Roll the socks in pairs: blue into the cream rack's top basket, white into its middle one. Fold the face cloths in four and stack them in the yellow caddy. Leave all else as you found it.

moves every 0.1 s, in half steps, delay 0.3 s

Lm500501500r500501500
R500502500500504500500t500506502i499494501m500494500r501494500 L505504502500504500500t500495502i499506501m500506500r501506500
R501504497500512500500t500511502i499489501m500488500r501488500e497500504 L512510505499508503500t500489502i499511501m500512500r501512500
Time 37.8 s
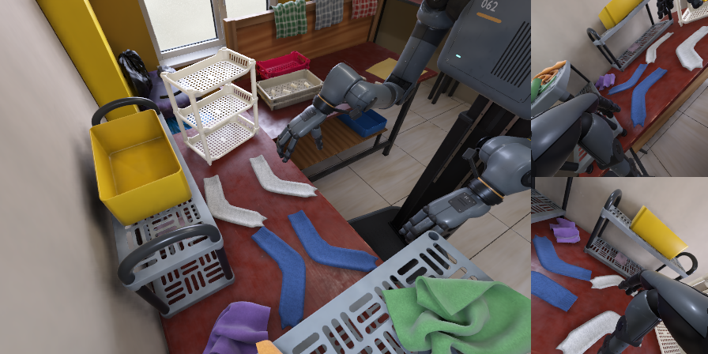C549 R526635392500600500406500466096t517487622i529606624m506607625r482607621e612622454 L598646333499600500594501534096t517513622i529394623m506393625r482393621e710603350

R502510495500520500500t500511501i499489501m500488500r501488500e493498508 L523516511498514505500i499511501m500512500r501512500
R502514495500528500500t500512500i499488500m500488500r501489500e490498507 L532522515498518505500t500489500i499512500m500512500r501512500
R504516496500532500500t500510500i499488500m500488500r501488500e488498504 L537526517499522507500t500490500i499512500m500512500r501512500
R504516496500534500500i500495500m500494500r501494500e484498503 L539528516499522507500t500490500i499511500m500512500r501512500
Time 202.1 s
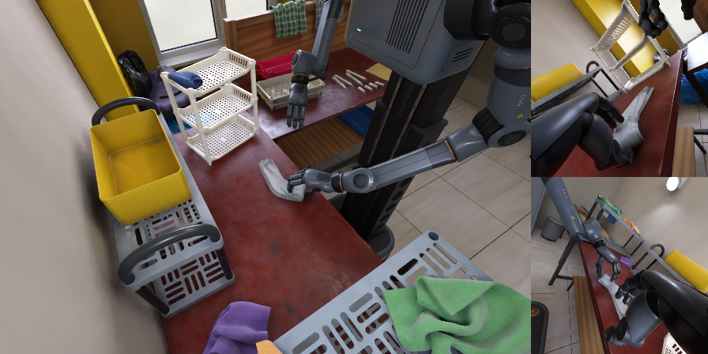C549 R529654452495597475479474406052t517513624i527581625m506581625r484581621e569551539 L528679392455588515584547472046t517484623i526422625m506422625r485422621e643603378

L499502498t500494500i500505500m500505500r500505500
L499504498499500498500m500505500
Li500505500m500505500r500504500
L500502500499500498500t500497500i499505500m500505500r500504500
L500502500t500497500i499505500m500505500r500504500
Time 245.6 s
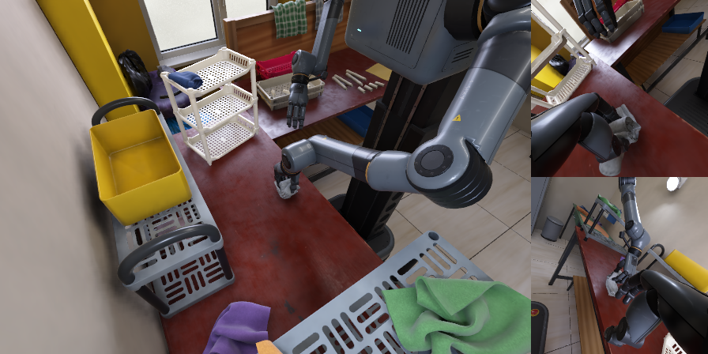C549 R529654452495597475479474406052t517513624i527581625m506581625r484581621e569551539 L518675391510597476535474410009t517468623i524444624m506442624r487448621e569578319

L493500517467502487500
L494502519467502487500
L494504519467502487500
L494506519466502490500
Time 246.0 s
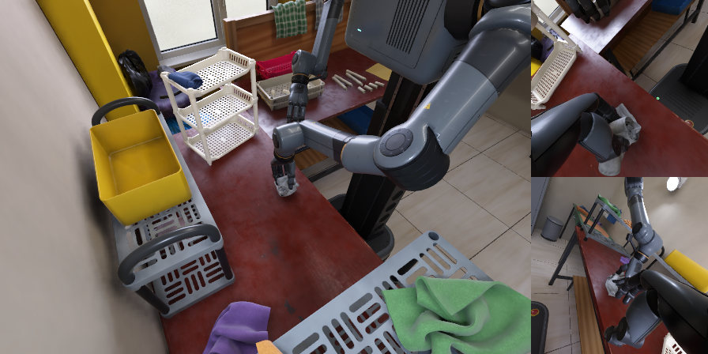C549 R529654452495597475479474406052t517513624i527581625m506581625r484581621e569551539 L517674393517589457531453417008t517468623i524444624m506443624r487448621e561579327

L492506520466502490500
L494508519470502488500
L495506516476502492500
L497504513484500495500e500512549
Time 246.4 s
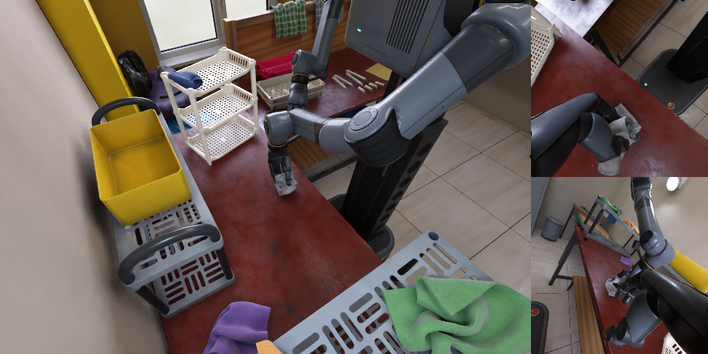C549 R529654452495597475479474406052t517513624i527581625m506581625r484581621e569551539 L515675396524573436525432431008t517468623i524444624m506443624r487448621e551580342

L500502504492500497500
hold
hold
L500500500
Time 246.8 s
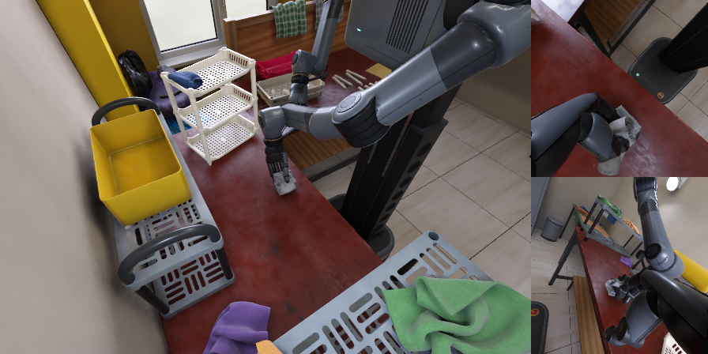C549 R529654453495597475479474406052t517513624i527581625m506581625r484581621e569551539 L515676399528560425520420444008t517468623i524444624m506443624r487448621e549582358

hold
L499500503504500503500t500494498i500504499r500499500
L498502505517500507500t500502500i501494501m500493501r499490501
L497502508529500510500t500515501i502481501m500485501r498476501
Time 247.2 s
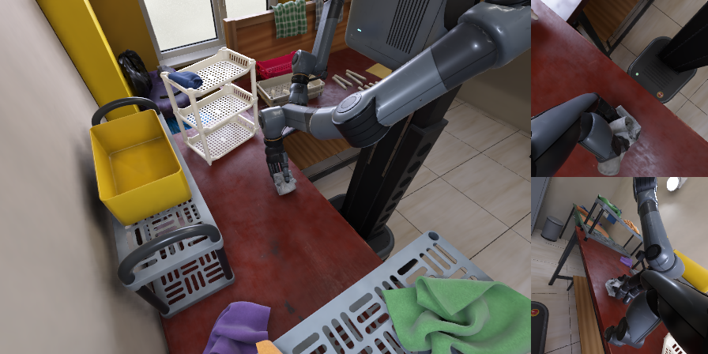C549 R529654452495597475479474406052t517513624i527581625m506581625r484581621e569551539 L515676399527560425520420443008t517468623i524444624m506443624r487448621e549582358

L497498508535500512500t500521501i502479501m500481501r497472500
L497496508535500512500t500520501i502479500m500480500r498481499
L495496509535498512500t500511500r499490499
L497498508534500510500r500495499
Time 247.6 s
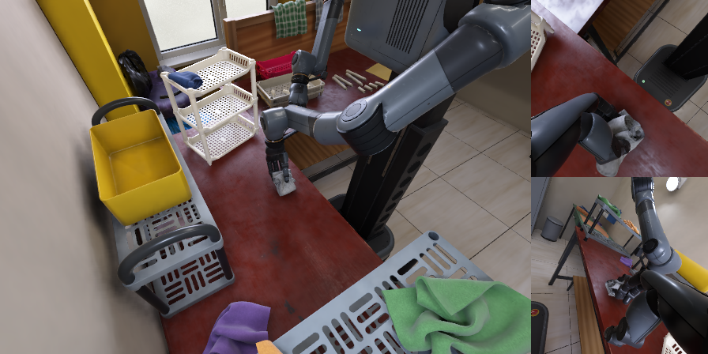C549 R529654452495597475479474406052t517513624i527581625m506581625r484581621e569551539 L514677401523572434524430432026t517475624i525433625m506433625r486433623e550583352

L497496508532500511500
L497496508533500513500
L496494506535500512500
L498494505535500512500
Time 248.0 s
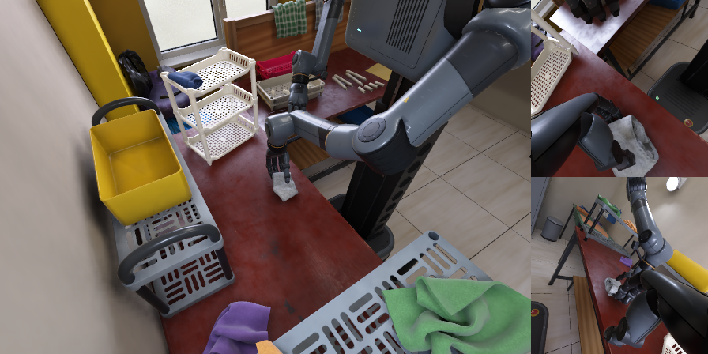C549 R529654452495597475479474406052t517513624i527581625m506581625r484581621e569551539 L513676403517588455529452417057t517490624i527417625m506417625r484417621e555583340

L498494505535498512500e533502463
L499496507535498512500
L498496505535500512500
L499492503532500511500
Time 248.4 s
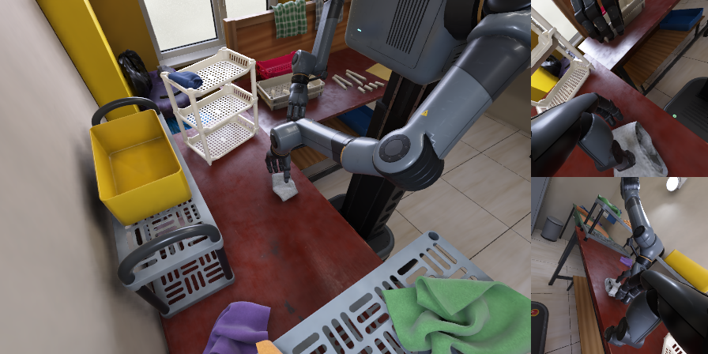C549 R529654452495597475479474406052t517513624i527581625m506581625r484581621e569551539 L512675406507598482533481408057t517490624i527416625m506416625r484416621e565585329

L498480501528500511500
L501470497524500508500
L503466496524500508500
L503470492523498506500
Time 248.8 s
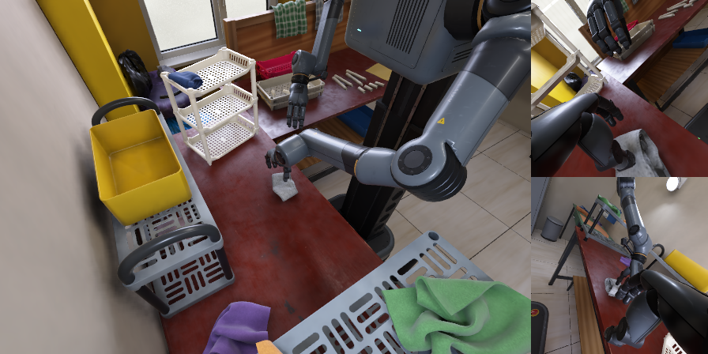C549 R529654452495597475479474406052t517513624i527581625m506581625r484581621e569551539 L511673408498600506534506406057t517490624i527416625m506416625r484416621e570584323

L505478473513490505500
L506486459505482502500
L509492455503480501500
L509492455503480501500
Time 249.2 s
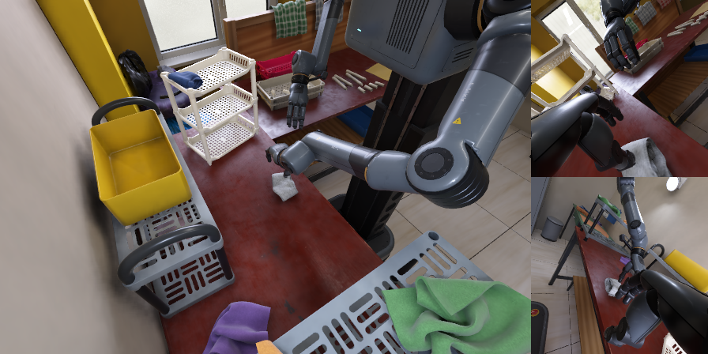C549 R529654452495597475479474406052t517513624i527581625m506581625r484581621e569551539 L512666406492598520536521409057t517490624i527416625m506416625r484416621e574580317

L508490454503480501500
L508492454501480502500
L508492454501478502500
L509492455503478501500
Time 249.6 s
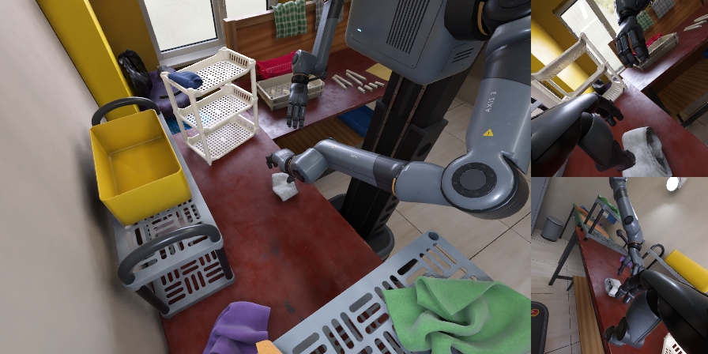C549 R530654452495597475479474406052t517513624i527581625m506581625r484581621e569551539 L513664397489597521547523415057t517490624i527416625m506416625r484416621e584582313

L509492455501480502500
L507492461501482502500
L505496478
hold
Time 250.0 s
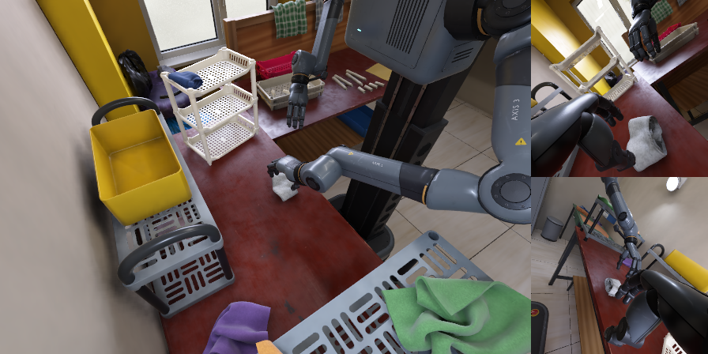C549 R529654452495597475479474406052t517513624i527581625m506581625r484581621e569551539 L515662386484597520561525425057t517490624i527416625m506416625r484416621e602584311

hold
hold
L500500500
L501498502499500498500t500503500i500497500m500497500r500497500
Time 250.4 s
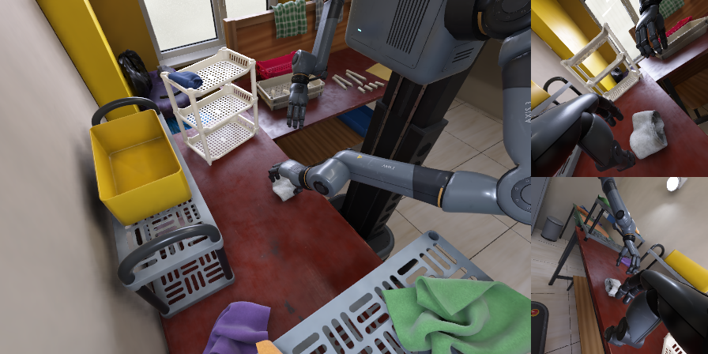C549 R529654452495597475480474406052t517513624i527581625m506581625r484581621e569551539 L516661383483597519564526428057t517490624i527416625m506416625r484416621e605584311

L500500509496504496500t500509500i501491500m500491500r499491500
L498500519492510493500t500514500i501486500m500486500r499487500
L496500529488516490500t500517499i501486500m500483500r498483500
L496502533486518489500t500515498i501489499m500485499r499485500
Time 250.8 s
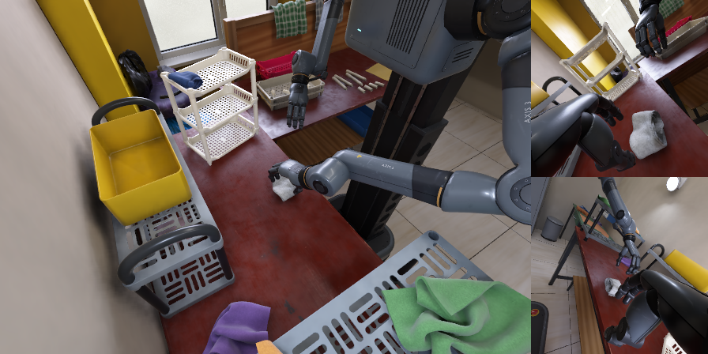C549 R530654452495597475480474406052t517513624i527581625m506581625r484581621e569551539 L516661383484597519564525427060t517491624i527415625m506415625r484415621e605584311

L497504535483520488500i501492498
L498506537481520489500i501495499
L498508537481520489500m500498500
L499510534484520490500
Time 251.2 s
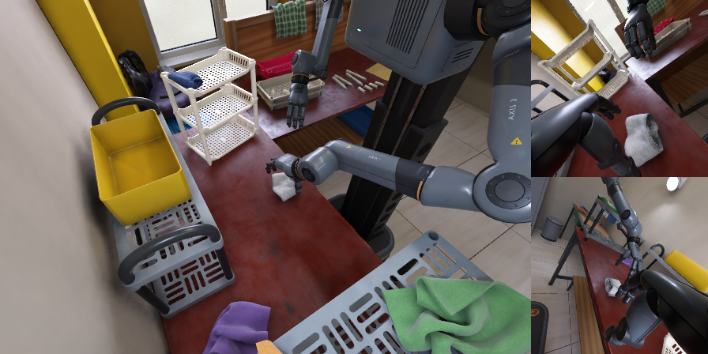C549 R529654452495597475479474406052t517513624i527581625m506581625r484581621e569551539 L515662390494599509555511417096t517511622i529397624m506395624r482394621e594584312

L496512533484520490500
L498516532483520493500
L498522528484520495500
L499526521487518495500
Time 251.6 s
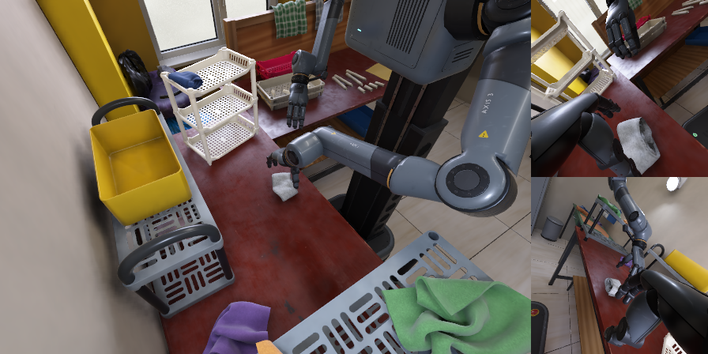C549 R529654452495597475479474406052t517513624i527581625m506581625r484581621e569551539 L515664396501600498544498410096t517513622i529394623m506393624r482393621e584584315

L499530512492514497500
L497532504496512497500
L499534498497508499500
L499532498501506502500
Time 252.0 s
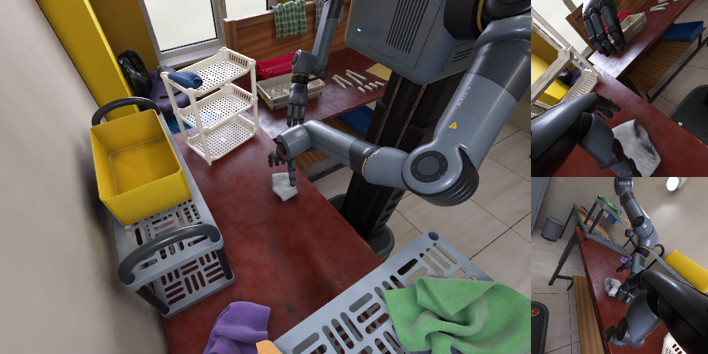C549 R529654452495597475479474406052t517513624i527581625m506581625r484581621e569551539 L515669401504599487531486406096t517513622i529394623m506393624r482393621e573585322

L501530493511502504500
L505526487522500505500
L506520481528500506500
L505514479529500508500
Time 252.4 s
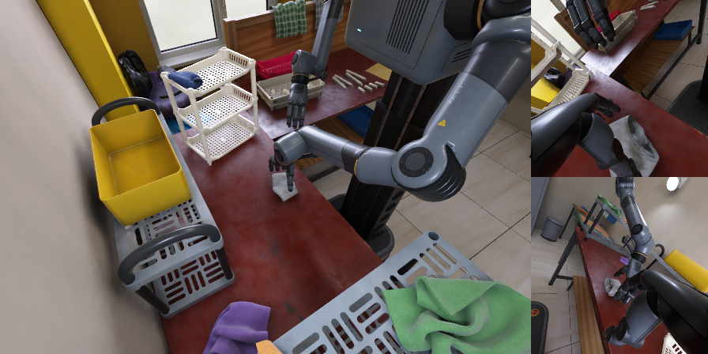C549 R529654452495597475479474406052t517513624i527581625m506581625r484581621e569551539 L515676401504599486525486404096t517513622i529394623m506393624r482393621e570586326

L504508485525500505500
L502504490518500505500
hold
hold
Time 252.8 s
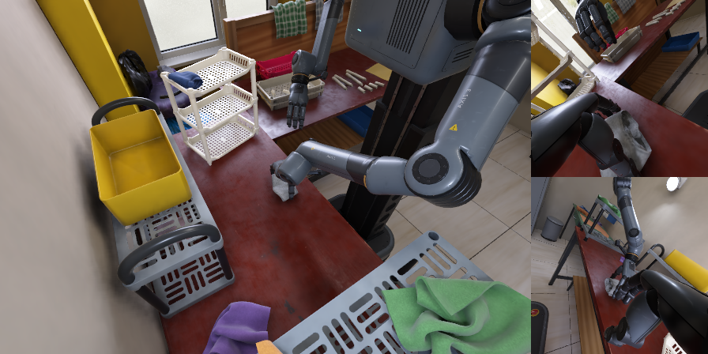C549 R530654452495597475480474406052t517513624i527581625m506581625r484581621e569551539 L516681398499600508525508404096t517513622i529394624m506393624r482393621e575586321

hold
hold
L502500495502498499500t500496501i499508501m500504500r500504500
L505500491t500491502i499513501m500510500r501509500
L505502488500498500500t500489501i499514500m500512500r501511500
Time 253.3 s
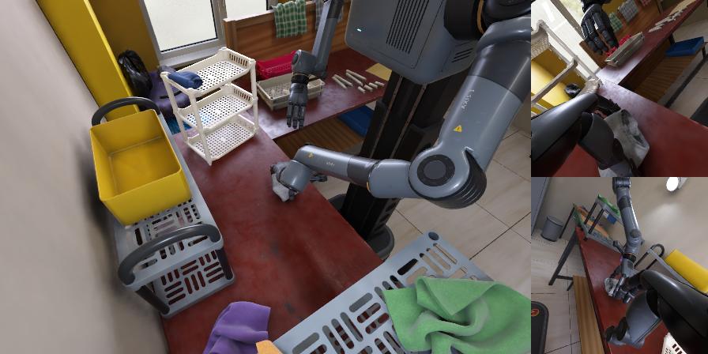C549 R529654452495597475479474406052t517513624i527581625m506581625r484581621e569551539 L516681398497599511525512404096t517513622i529394624m506393624r482393621e576586321

L505502488t500488501i499512500m500512500r501511500
L505502488500498500500t500488500i499513500m500512500r501511500
L505500488500498500500t500488500i499513500m500512500r501511500
L505500488498498501500t500488500i499505500m500512500r501511500
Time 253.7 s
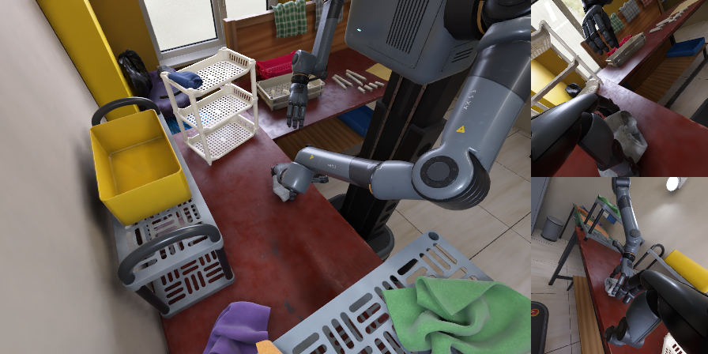C549 R529654452495597475479474406052t517513624i527581625m506581625r484581621e569551539 L516681396497599512526512404081t517503624i528408624m506403624r483403621e577585320

L505500488498498501500t500489500i500505500m500511500r501511500e501492493
L505502488499498498500t501488499i499508499m500503499r501509500
L505502487499498498500t502475496i499518498m500506499r501507500
L505502487500498500500t503464490i498524495m500510498r501507500
